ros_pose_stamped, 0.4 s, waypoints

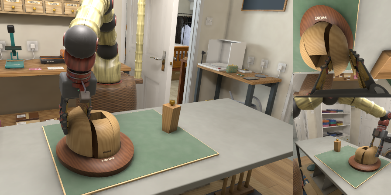R 726 -86 123, -30 -12 -94, 36 -93 1, 50. Base. Camera 1430 21 453, -94 15 -32, 14 99 6
pose: {position: {x: 0.7262, y: -0.0862, z: 0.1230}, orientation: {x: 0.969, y: 0.180, z: -0.164, w: 0.034}}
gripper: {position: 0.0495}
base: {forward: 0.0000, left: 0.0000, turn_left: 0.000}

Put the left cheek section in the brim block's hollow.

pose: {position: {x: 0.7234, y: -0.0777, z: 0.1210}, orientation: {x: 0.969, y: 0.182, z: -0.162, w: 0.034}}
gripper: {position: 0.0398}
base: {forward: -0.0001, left: 0.0003, turn_left: 0.000}
